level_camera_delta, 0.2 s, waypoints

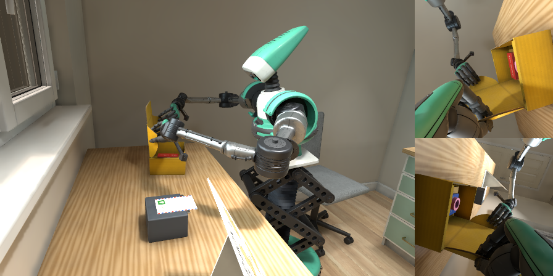R -211 331 1215, -72 45 -52, 56 -6 -83, 0, tips 15 33 124, 20 45 124, 3 48 124, -12 52 121, -28 48 109. L -200 331 976, -78 45 42, -44 7 -90, 0, tips 15 -34 123, 22 -46 124, 4 -50 122, -12 -55 120, -27 -52 109. Base. Camera 495, 1 31 95, 100 -5 0

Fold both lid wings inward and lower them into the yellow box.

R505502491502514500500t504525490i498485492m501494497r500498499l502499499 L505501511497486500500t504471487i497520489m500504498r500500500l500501500 B500500500
